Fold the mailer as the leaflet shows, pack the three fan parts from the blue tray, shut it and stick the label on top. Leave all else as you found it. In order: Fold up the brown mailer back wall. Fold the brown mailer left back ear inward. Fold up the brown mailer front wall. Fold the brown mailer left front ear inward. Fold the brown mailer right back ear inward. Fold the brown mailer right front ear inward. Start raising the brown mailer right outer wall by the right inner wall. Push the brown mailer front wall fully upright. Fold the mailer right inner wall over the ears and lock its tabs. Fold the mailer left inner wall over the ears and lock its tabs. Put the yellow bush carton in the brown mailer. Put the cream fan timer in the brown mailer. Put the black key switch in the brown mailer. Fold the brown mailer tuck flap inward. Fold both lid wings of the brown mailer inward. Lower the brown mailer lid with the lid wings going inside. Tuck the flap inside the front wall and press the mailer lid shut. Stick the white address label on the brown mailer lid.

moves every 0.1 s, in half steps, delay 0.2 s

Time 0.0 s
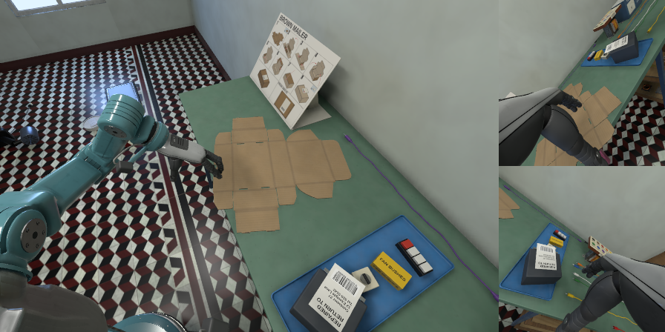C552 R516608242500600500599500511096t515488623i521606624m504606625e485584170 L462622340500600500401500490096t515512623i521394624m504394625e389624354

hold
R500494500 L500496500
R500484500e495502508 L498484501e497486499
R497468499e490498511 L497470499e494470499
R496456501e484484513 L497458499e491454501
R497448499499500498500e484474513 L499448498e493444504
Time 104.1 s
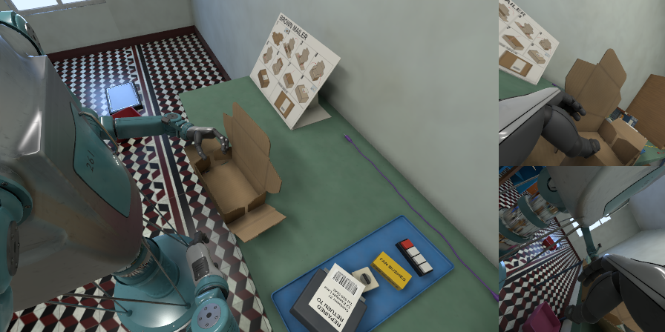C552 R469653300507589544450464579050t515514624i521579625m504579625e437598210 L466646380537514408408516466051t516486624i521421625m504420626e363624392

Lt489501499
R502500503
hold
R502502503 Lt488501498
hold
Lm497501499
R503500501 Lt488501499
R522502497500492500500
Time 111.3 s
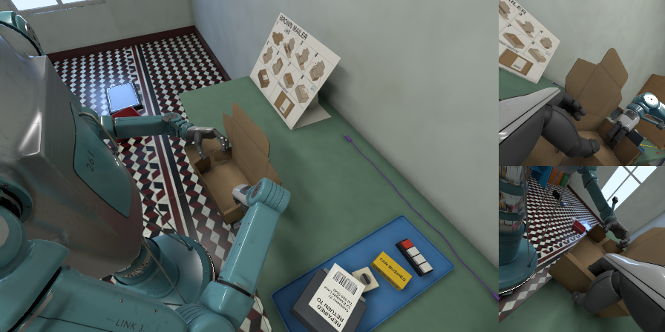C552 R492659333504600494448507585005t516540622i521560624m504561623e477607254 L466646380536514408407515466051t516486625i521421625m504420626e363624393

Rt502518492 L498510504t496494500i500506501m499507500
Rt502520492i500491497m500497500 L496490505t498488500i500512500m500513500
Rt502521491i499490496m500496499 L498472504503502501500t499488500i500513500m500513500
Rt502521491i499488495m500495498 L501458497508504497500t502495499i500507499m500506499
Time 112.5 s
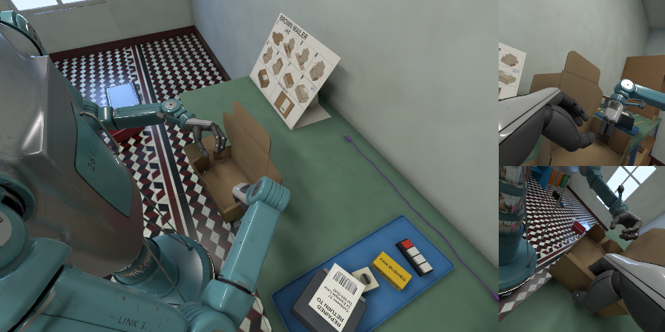C552 R492659334504600494448507585004t516542622i521560624m504561624e477607254 L466636372525543413408538492022t515472624i521435625m504434625e362622400

L505490471533516485500
Rm501493496 L505490471533516485500
L504488469532516484500
L504488469532516484500
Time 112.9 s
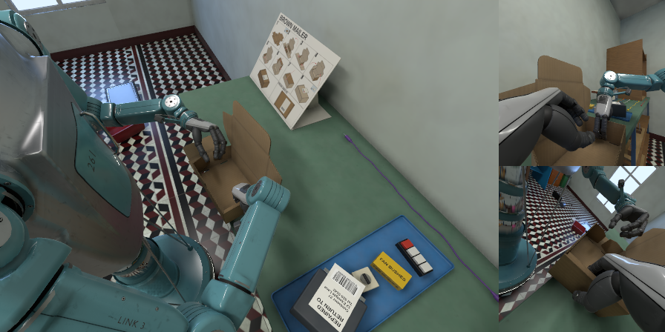C552 R492659334504600494448507585004t516542622i521560624m504561624e477607254 L467635366522561424413548513022t515472624i521435625m504434625e365621403

L504490469532514484500
L504490469532514484500
L503490467531516485500
L503490467531516485500
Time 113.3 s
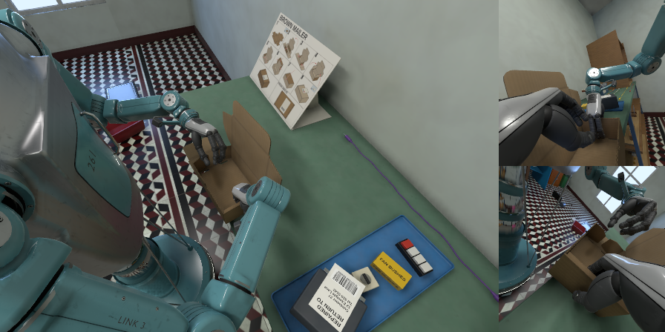C552 R492659334504600494448507585004t516542622i521560624m504561623e477607254 L468633360523573435420552531022t515472624i521435625m504434625e369621406

L507496462527514483500
L512502456523514480500
L519514449516514477500
L525524443507514474500
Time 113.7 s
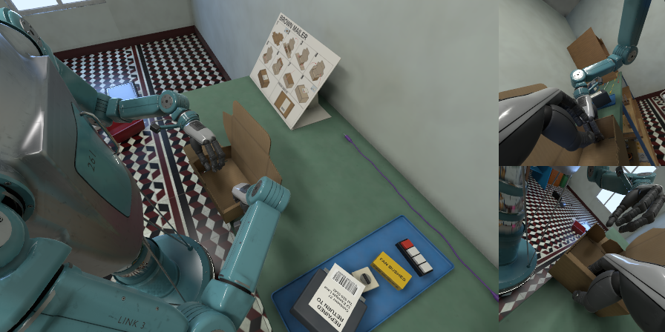C552 R492659334504600494448507585004t516542622i521560624m504561623e477607254 L470633352527582449433554551022t515472624i521435625m504434625e374621406

L528532437503516472500
L530532435501516473500
L528530441501514476500
L524528449500512478500
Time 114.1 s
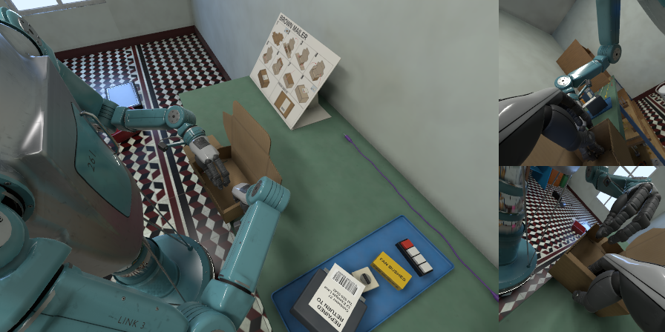C552 R492659334503600494448507585004t516542622i521560624m504561623e477607254 L476639339537577448451564559022t515472624i521435625m504434625e380623399

L516518466501506483500
L507506486500502493500
hold
hold
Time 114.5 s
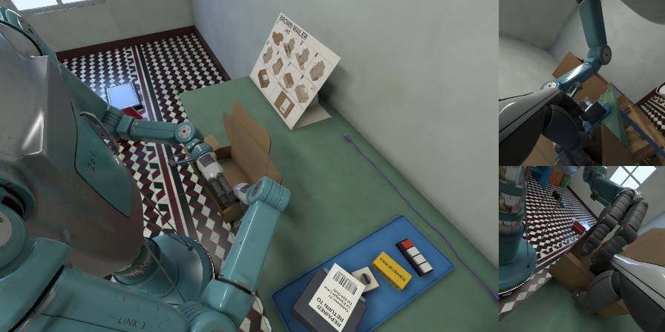C552 R492659334504600494448507585004t516542622i521560624m504561623e477607254 L479642333541574447459568561022t515472624i521435625m504434625e384624394

Rt501521491i500487496m500492497 L498512504
L497524507
L497530507
L499528506500498500500
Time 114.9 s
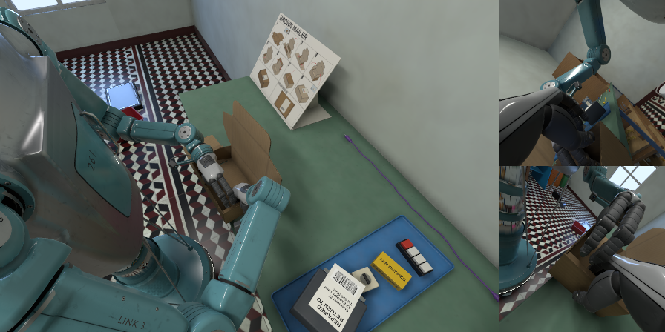C552 R492659334503600494448507585004t516542622i521560625m504561624e477607254 L479644334541574447459567561022t515472624i521435625m504434625e383624394

L498526504
L498526504m500501500
L498532504
L498534504m500505499
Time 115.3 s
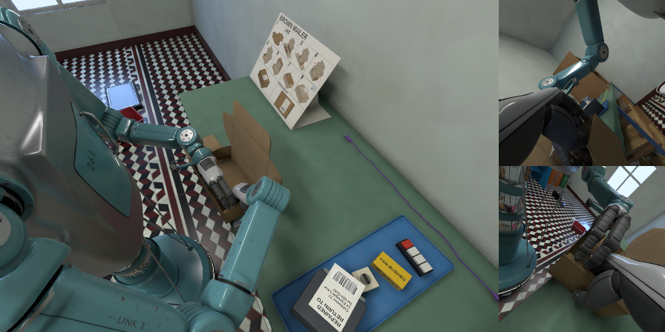C552 R492659334504600494448507585004t515542623i522560625m504561624e477607254 L479647334543573446459569560025t515472624i521432626m504430626e382625393

L499534503i500505499m500508498
Li500507499m500511498
Li500509498m500514497
Li500511498m500515497
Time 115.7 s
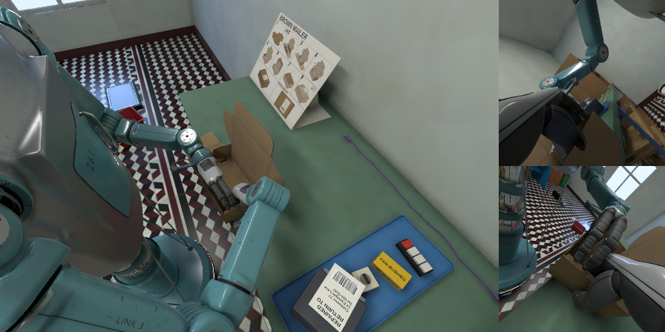C552 R492659334504600494448507585004t515541623i522560625m504561624e477607254 L478648335544571445460570559030t515472624i521428626m504426627e382625392

Li500512498m500517496
Rt501517492i499490496m501493496 Li500512498m500518496
Rt501514494i499492497m501494497 Li500512498m500518496
Rt501512495i499493497 Li500512497m501518495
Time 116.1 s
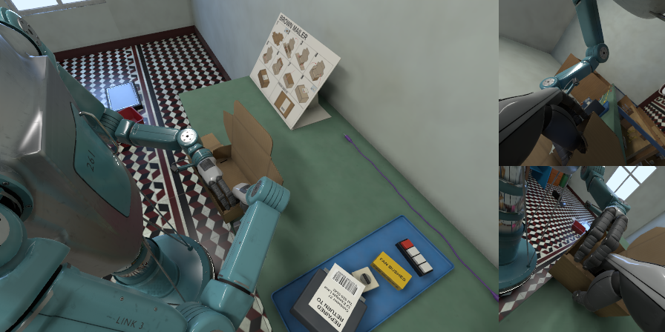C552 R492659334504600494448507585004t515542623i521561625m504561624e477607254 L478648335544571445461571559026t515472624i521432626m504429626e382625392

Rt500510496i500494498m500495497 Li500512497m501518494
Rt500509497 Lm501518494
Rt500508497i500495499m500495498 Li499511497m500519494
Li499512497
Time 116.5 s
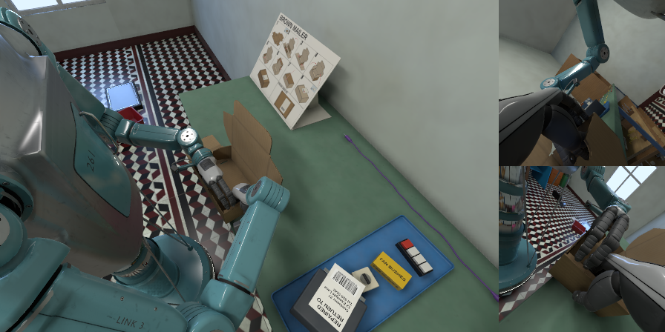C552 R492659334504600494448507585005t515541623i521561625m504561623e477607254 L479647335544571445461571559024t515472624i522433626m505431626e382625392

Rt501506498i500497499m500497499 L498532501t500504500i499508498m500516494
R501502502t500502499i500499499m500499499 L499522503t500509500i500500498m500509495
R501500502t500499500i500501500m500501500 L500510500t500514500i500493499m500502496
R501498504t500499500i500501500m500501500 L500492500i500491499
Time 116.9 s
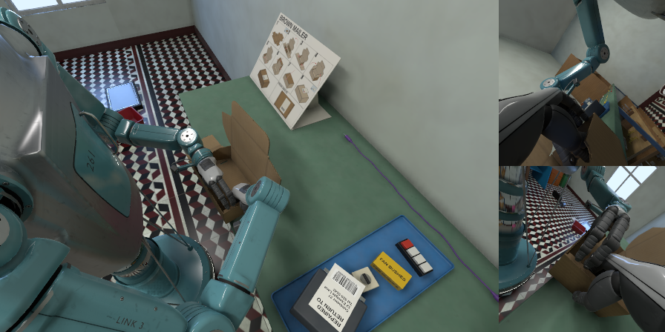C552 R492659334504600494448507585006t515540623i521562625m504562624e477607254 L479647334543572445460570560030t515477624i521433624m504431625e382625392

R499496506t500498500i500502500m500502500 L499472503t500506500i500490501m500499498
R499490506t500498500i500503500m500503500 L494450513i500492501m500494500
R499482503t500492500i500506500m500506500 L485444529503502501500m500489503
R500466500503498501500t500484501i500511500m500512501 L471460557508506502500m500491503
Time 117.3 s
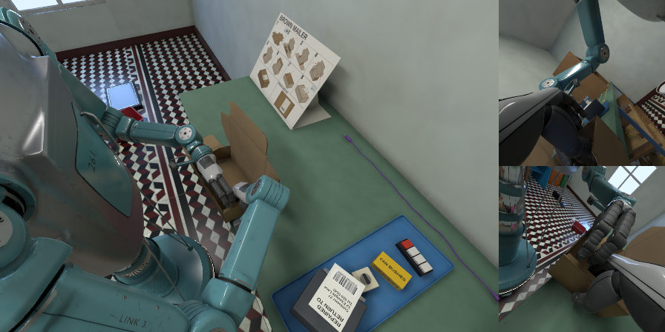C552 R491659335503600494448507585011t515538623i521564625m504564624e477607254 L478642335542574447459568561044t515485624i521423625m504430623e382624396

R500454500504498499500t500479501i500515500m500516501 L457480581511508502500m500494502
R497446499506500498500t500478501i500518500m500518501 L451492594514510503500
R497444499507500500500i500512501 L448494596514510503500
R499442498507500500500t500491500i500505500m500506500 L451494597514510503500
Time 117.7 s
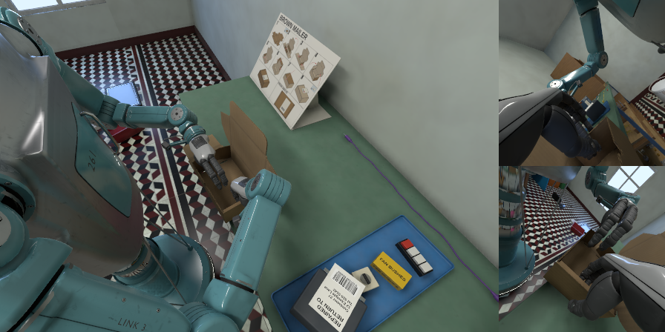C552 R491650335504600497447505585048t515517624i521580625m504581625e478605253 L470637350538578451461562568049t515486624i521421625m504421625e376620408

R498446501506500501500m500500501 L450494595514510503500
R495454508504500499500m500499500 L448498593516508502500
R491466515504500499500m500499500 L445504591516504499500
R484488530504500499500 L440512587516502495500
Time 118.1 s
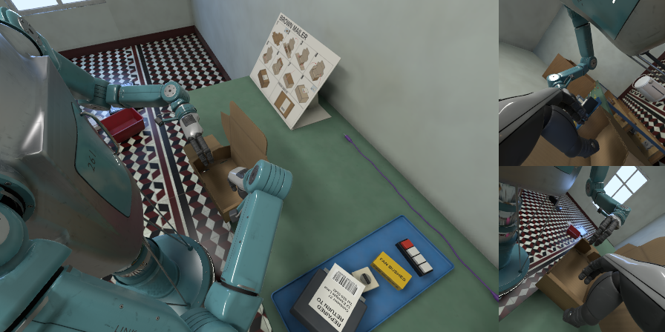C552 R491638336504600501447501585061t515509624i521585625m504586625e481603251 L459635371534583457464554576050t515486624i521421625m504421625e367612421

R478508543 L436518585518498491500
R475520550503500501500 L436520585520496490500
R477522549 L436522582520496490500
R483534540 L438524574521494489500
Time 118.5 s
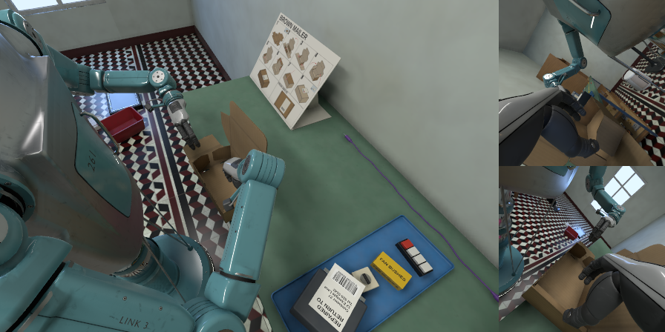C552 R487638344504600504447499585061t515509624i521585625m504585625e480605257 L446638389539586468466546582050t515486624i521421625m504421625e352603427

R491544530 L440528563520492487500
R496552519499500503500 L449538531522490483500
R502556513 L460546500524488482500
R502554511499500503500 L468544480524488482500
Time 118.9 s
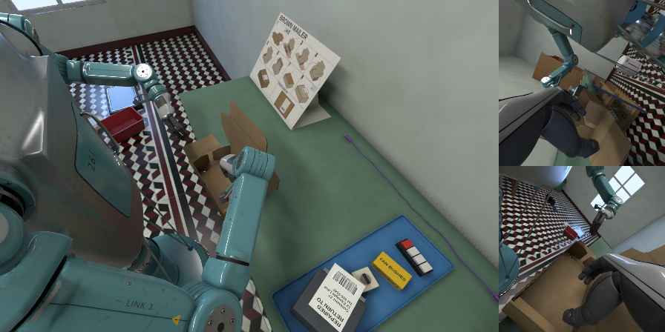C552 R484647351504600504447499585061t515509624i521585625m504585625e478608263 L434644402549585483466537587050t515486624i521421625m504421625e337595425

R501546509499500503500 L474538479521488484500
R501526504 L484524487512492490500
hold
hold
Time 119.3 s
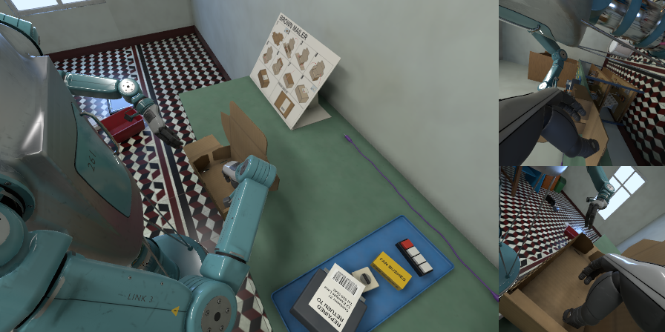C552 R484656352502600503447498585061t515509624i521585625m504585625e476610265 L429652399559581499463528588050t515486624i521421625m504421625e328596415

hold
hold
hold
hold
R499498498
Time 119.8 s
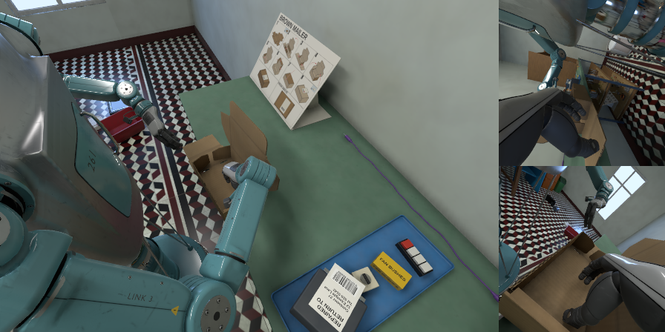C552 R484656352502600504447498585061t515509624i521585625m504585625e476610265 L429652399559581499463528588050t515486624i521421625m504421625e328596415

hold
R500500500
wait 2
R499510503 L492514491509494492500
R498518504 L481528481517486486500
R497522502 L472536475523480480500
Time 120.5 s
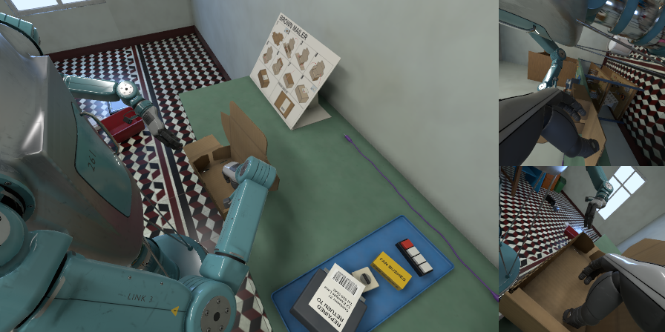C552 R484656352502600504447498585061t515509624i521585625m504585625e476610265 L429653399561579502462527588050t515486624i521421625m504421625e326597413

R499520498 L470538476525478479500
R500516500 L473544477525478479500
R500514500 L477548479523480480500
R500514500 L491558489520486482500
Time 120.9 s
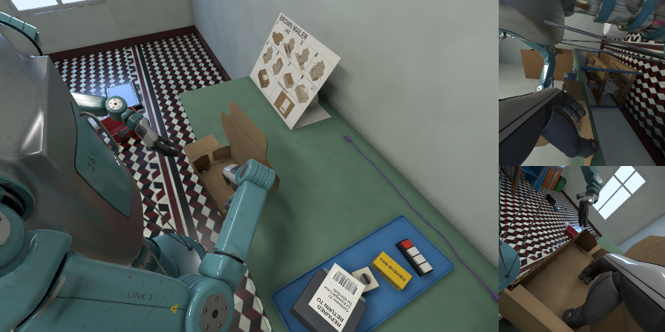C552 R484660353502600504447498585062t515508624i521585625m504585625e474611266 L424661395569568524452519586050t515486624i521421625m504421625e318599393

R501516497 L509564503515492486500
R501518497 L533548517509498492500
R501518497t500501501 L548526526504500495500
L551504531501500497500
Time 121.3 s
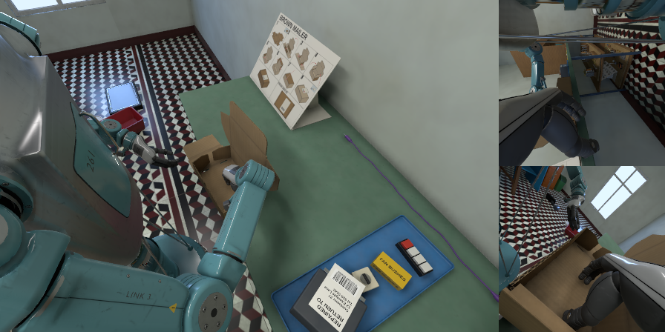C552 R484660353503600503447499585062t515507624i521585625m504585625e475611266 L424671394573558536447515584050t515486624i521421625m504421625e323607376

Rt500502501i500501500 L546488530499500498500
L528470520496500501500
L514456510487502502500
L508452505477504505500
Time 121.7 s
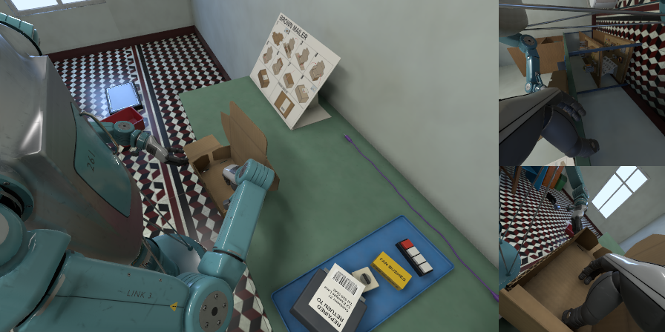C552 R484660353503600502447499585063t516507624i521585625m504585625e475611266 L433671400575556536448516584050t515486624i521421625m504421625e328611383

Rt499502500 L509458503468506506500e495480565
L511462502463508510500m500499500e504484569
L514466503462510511500e513488563
L520468501463512512500m499497500
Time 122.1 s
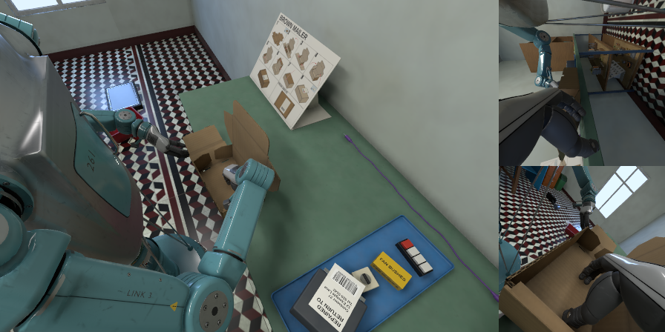C552 R484660353503600503448499585062t515508624i521585625m504585625e475610266 L435662401573564523450528582049t515486624i521421625m504422625e327607395

L523472502464514511500
Rt502502501i500500501 L527474501465514513500
L529476500465516513500m499496500
L529478500467516515500
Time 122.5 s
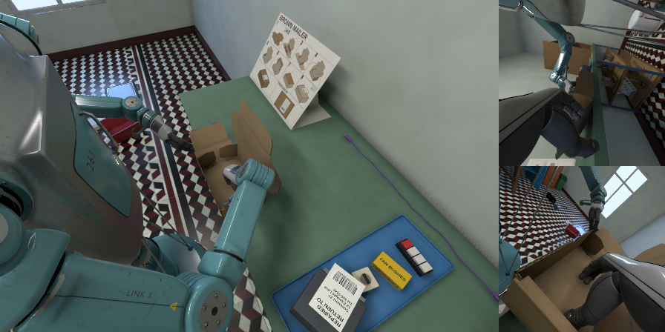C552 R484660353503600503448499585063t513508624i521586625m504585625e475610266 L439656400568574495454547576049t515486624i521421625m504423625e333607407

Rt502502500 L531478499467518515500m499495501
Rt502505500i500497500m500498500 L533476493467518512500
Rt502510500i500494500m500497500 L539476487467520512500
Rt502514499i500492499m500496499 L541476483466520510500m500496501
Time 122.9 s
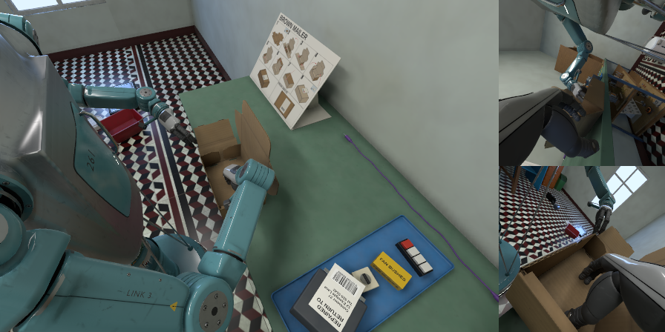C552 R484660353503600503448499585063t514507624i521586626m504585625e475610266 L444651398558575469458560568050t515486624i521421625m504421625e344608416

R497520495t502513499 L545476481468520509500
Rt502508500i500497500m500499500 L545476473472520509500
Rt501502500i501501500m500501500 L545476466477518505500
Rt501498501m500502501 L545480459484512505500
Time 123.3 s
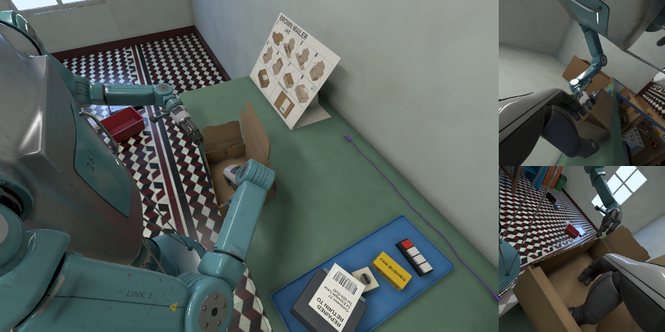C552 R484660353503600503447499585050t515516624i520579625m504581624e475610266 L452645393547569445464572559050t515486624i521421625m504420626e359612418

Rt501496501i501503500 L544486454492510505500m500499500
Rm500502501 L538494452504506509500e534502504
Rt501496501i500503500 L534502454516502513500
Rt501497500m500501500 L525508462528498518500i499497501
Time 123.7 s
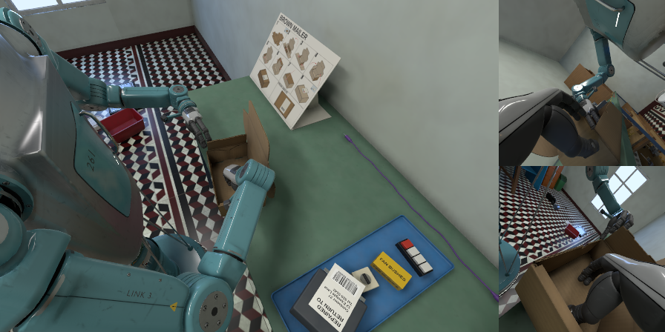C552 R484660353503600503447499585053t514514624i521581625m504583625e475610266 L459642385540566436465575556049t515486624i522423625m504421625e369614418

Rt501497500i500502500 L520510472534498519500
Ri500502500 L513514484535498520500i499495501
Rm500501500 L512516490535498520500i499494500
Rt502498501 L508518495536498522500i499494500m500501500
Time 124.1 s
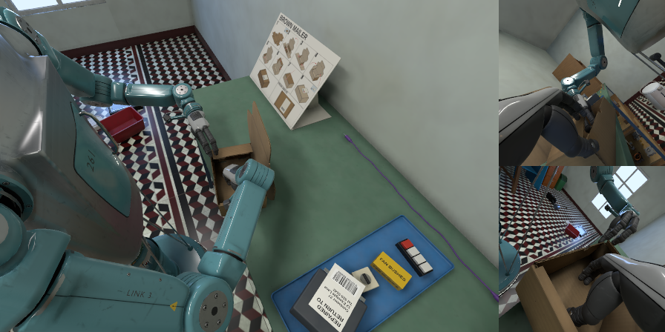C552 R484660353503600503447499585057t513511624i521583625m504584625e475611266 L463644378529583453456555571050t515486624i522424626m504418625e372611423

L506518498536500522500
L503520501535500520500m500502500
L501522502531500518500i500501500m500503500
L501516502519500511500i501503500
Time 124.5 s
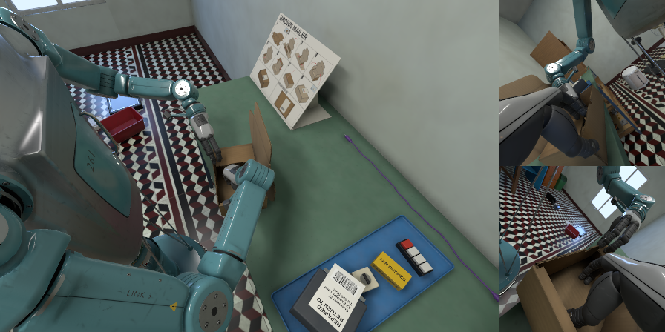C552 R484660353503600503447499585059t512511624i521584625m504585625e475611266 L464648378517595472450532580053t515486624i521418626m504418625e378607427

Li501504500m501503500
L498504501501500502500m500503500
Li501504499
Li501504499m500504500
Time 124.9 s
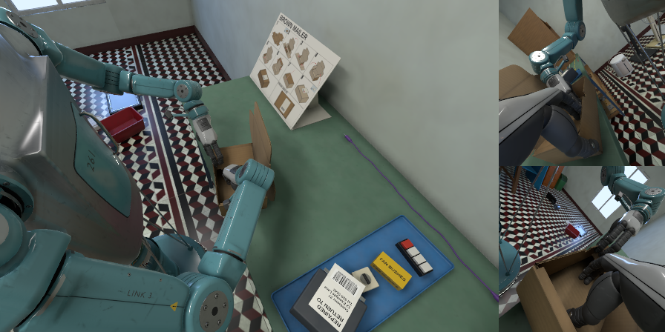C552 R484660353503600503447499585059t512511624i521584625m504585625e475611267 L464650379511598483448520583052t515486624i521418626m504419626e381606428

L501504504500506500500i501504500
L507504510500514500500i501504500
L513504516500520500500i501505500m500504499
L516504518500524500500
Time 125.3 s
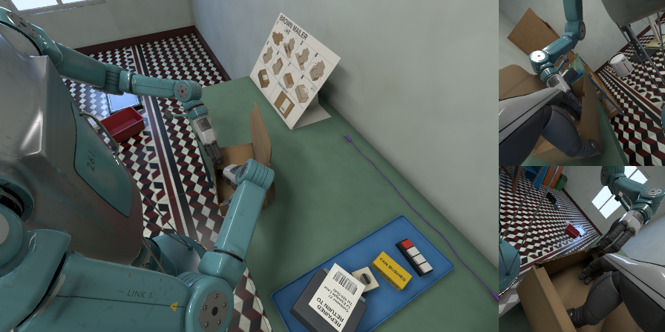C552 R484660353503600503447499585059t512511624i521584625m504585625e475611267 L465650379510598483450520584051t515486624i521419625m504420626e383606428

L526502519500526500500
L538502518501528502500i500499500
L546502515501526502500i499497500
L549502513500522500500
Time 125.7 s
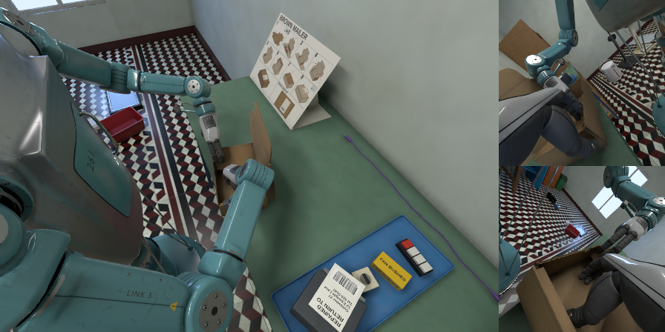C552 R484660353503600503447499585059t512510624i521584625m504585625e475611266 L469650383507598481468520593048t515486624i522423625m505421625e393605426

L545502511500516500500m499502500
L540502510500510500500
L530502506
L517502504503502501500
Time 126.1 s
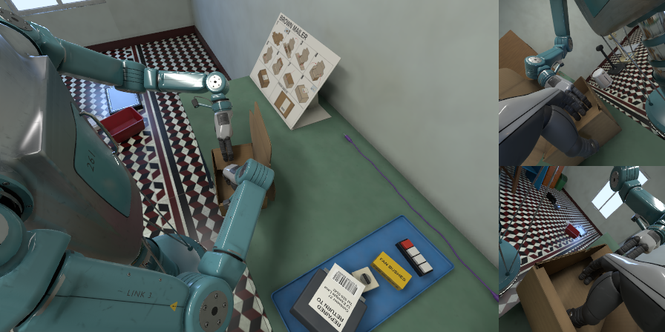C552 R484660353503600503447499585059t512511624i521584625m504585625e475611267 L478650385504598480480521596050t515486624i521421625m504421625e405602423

hold
L501502502
hold
Lt500497500i500502500m500501500
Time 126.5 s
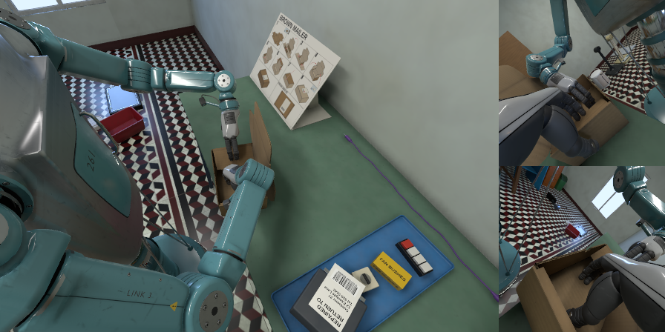C552 R484660353503600503447499585059t512511624i521584625m504585625e475611267 L480650385504598481482520596050t515486624i521421625m504421625e408601422

L504508495506500501500t500495500i500505500
L506516491511500502500t500495500m501500500
L508520490514500503500t500495500i500499500
L506522491514500503500t500496500
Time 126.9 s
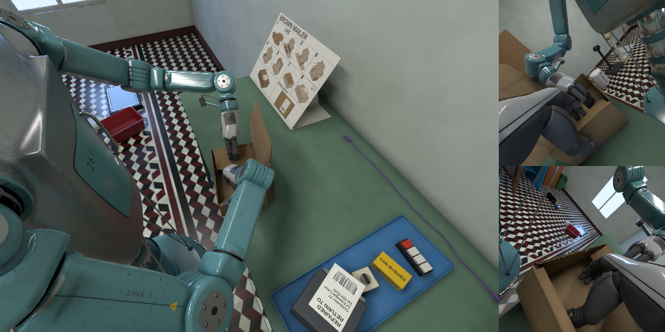C552 R484660353503600503447499585059t512510624i521584625m504585625e475611267 L481652384503599485481515597044t515481625i521424625m504421625e408601421

L504524495511500502500t500496500
L503522501508500502500t500501500
L501520504506500501500t500494499i500505500m499503500
L501516504506500501500
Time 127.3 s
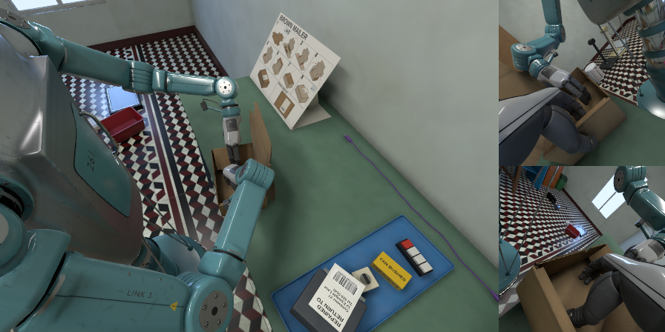C552 R484660353503600503447499585059t512510624i521584625m504585625e475611267 L481655384502600492481508598043t515479625i521421625m505421625e410601420

L500512507t500494499i500505500
R498518494 L502510506t500495499i500504500m500502500
R498512494 L500508507t500495499i500505499m500503499
R498502494 L501506504
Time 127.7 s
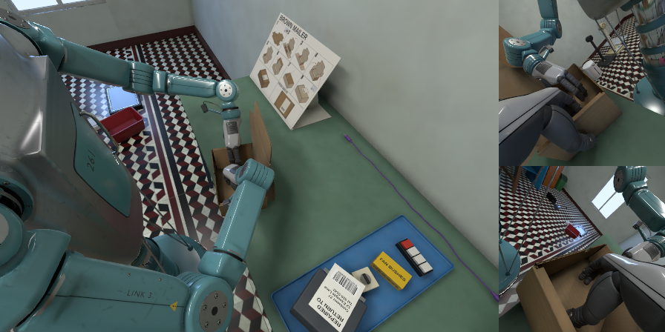C552 R484660353503600503447499585059t512510624i521584625m504585625e475611267 L481658385501600494481506598034t515473624i521425625m504424625e410602419

R499490496 L501504504t500496499i500505499m500503499
R501478497501504502500t503497500i500501500 L499502503t501496499i500505500
R503478501502512499500 L498500504t501495499i500505500m500502500
R503486501502520496500 L498500504t501494499i500505499m500502500
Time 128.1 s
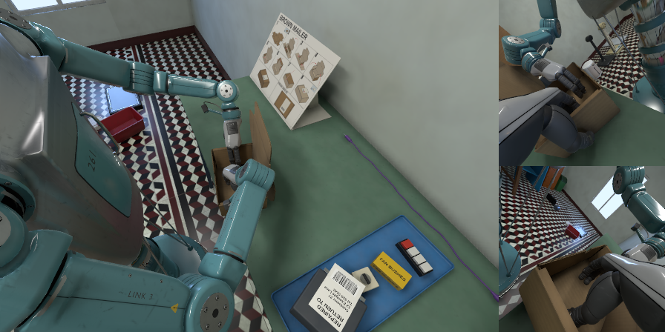C552 R484658353502600503448499585061t515509625i521585625m504585625e475610265 L481659386501600494481506598028t515470623i521428625m504427624e410602420

R503492501502526496500 L499500503t501492499i500506499m500503500
R506492501502526496500 L499500503t501491498i500507499m500503500
R506492501502526496500 Lt500491498i500508499m500503500
R506494501502526496500 L501502502503500501500t500490497i499510498m500504499
